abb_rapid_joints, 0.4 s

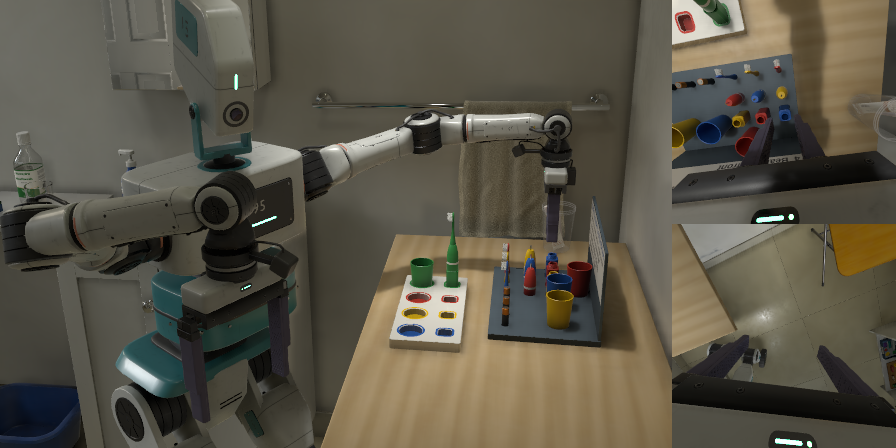R joints 127 49 -111 77 -69 103 -154, 497 -353 250, 0 0 -100, 0 -100 0, 128. L joints 122 74 -122 50 -83 94 3, 401 685 122, 1 0 -100, -49 87 0, 38. Torso joints 287. Base. Camera 1215 -937 816, -64 69 -35, 74 67 -4
T_ROB_R: MoveAbsJ [126.6,49.3,-110.5,77.2,-69.1,102.9,-153.9], vmax, fine, tool0;
T_ROB_R: g_MoveTo 128.0;
T_ROB_L: MoveAbsJ [121.8,74.4,-122.1,50.1,-82.7,94.0,3.2], vmax, fine, tool0;
T_ROB_L: g_MoveTo 38.4;
Set_torso [287.3];
Set_base [0.0,0.0,0.0];

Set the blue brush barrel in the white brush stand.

T_ROB_R: MoveAbsJ [126.5,49.2,-110.6,77.2,-69.1,102.9,-153.9], vmax, fine, tool0;
T_ROB_L: MoveAbsJ [119.4,73.8,-122.3,49.0,-81.6,92.4,2.5], vmax, fine, tool0;
